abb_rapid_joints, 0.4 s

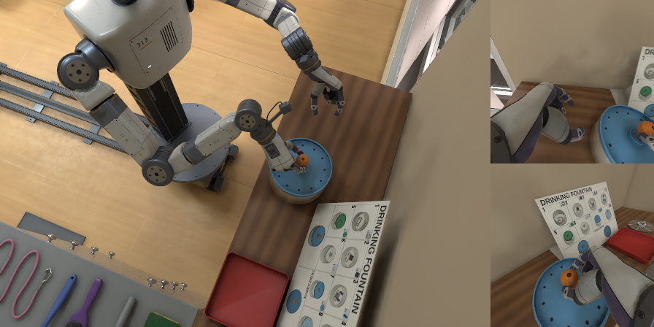R joints 49 4 -50 96 2 -89 103, 639 57 159, 39 51 -76, 80 -61 0, 18, tips 15 24 124, 16 69 125, 6 45 63, -10 42 56, -22 42 51. L joints 29 40 -20 121 25 -81 90, 593 225 172, 43 -51 -74, -77 -64 0, 31, tips 15 -15 124, 15 -78 125, 7 -43 75, -10 -40 66, -22 -39 59. Torso joints 705. Base. Camera 800 -304 1177, -26 22 -94, 73 69 -4
T_ROB_R: MoveAbsJ [49.4,4.4,-50.2,96.4,2.2,-89.1,102.8], vmax, fine, tool0;
T_ROB_R: g_MoveTo 18.3;
T_ROB_R: Set_thumb [15.5,23.7,124.3];
T_ROB_R: Set_index [15.8,69.4,125.0];
T_ROB_R: Set_middle [6.3,44.6,62.9];
T_ROB_R: Set_ring [-10.4,42.4,55.8];
T_ROB_R: Set_little [-21.9,41.8,50.6];
T_ROB_L: MoveAbsJ [28.9,39.8,-20.2,121.4,25.1,-81.0,89.6], vmax, fine, tool0;
T_ROB_L: g_MoveTo 31.0;
T_ROB_L: Set_thumb [14.9,-14.9,124.2];
T_ROB_L: Set_index [15.1,-78.4,125.5];
T_ROB_L: Set_middle [6.5,-43.4,74.5];
T_ROB_L: Set_ring [-9.9,-40.3,66.2];
T_ROB_L: Set_little [-21.7,-39.1,59.2];
Set_torso [705.5];
Set_base [0.0,0.0,0.0];

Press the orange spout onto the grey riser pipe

T_ROB_R: MoveAbsJ [49.6,4.0,-49.7,95.5,3.0,-89.1,102.5], vmax, fine, tool0;
T_ROB_R: g_MoveTo 2.9;
T_ROB_R: Set_thumb [16.8,43.5,119.1];
T_ROB_R: Set_index [18.0,51.3,119.9];
T_ROB_R: Set_middle [6.3,44.6,62.8];
T_ROB_R: Set_ring [-10.6,42.7,55.5];
T_ROB_R: Set_little [-21.5,41.7,50.5];
T_ROB_L: MoveAbsJ [28.8,39.9,-20.1,121.4,25.1,-80.9,89.5], vmax, fine, tool0;
T_ROB_L: g_MoveTo 30.9;
T_ROB_L: Set_thumb [14.9,-15.0,124.2];
T_ROB_L: Set_index [15.1,-78.6,125.5];
T_ROB_L: Set_middle [6.6,-43.4,73.7];
T_ROB_L: Set_little [-21.1,-39.1,58.8];
Set_base [-0.1,0.0,0.0];
